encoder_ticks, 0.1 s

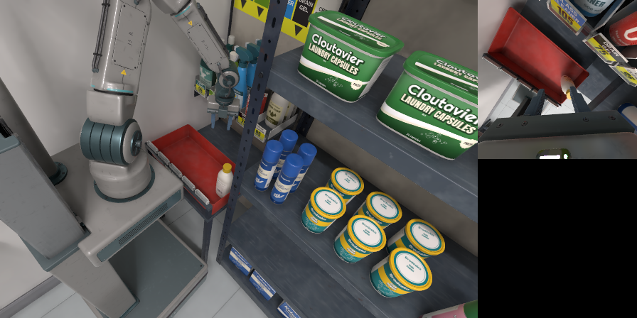R joints -34 32 -44 126 42 36 101, 460 -17 348, 2 2 -100, 62 -79 -1, 49. Torso joints 599. Base. Camera -127 -469 1000, 58 34 -75, 63 -77 14
1661,2415,1542,3483,2526,2461,3192,49,599,0,0,2048

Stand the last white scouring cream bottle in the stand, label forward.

1713,2489,1550,3498,2614,2436,3261,49,599,0,0,2048
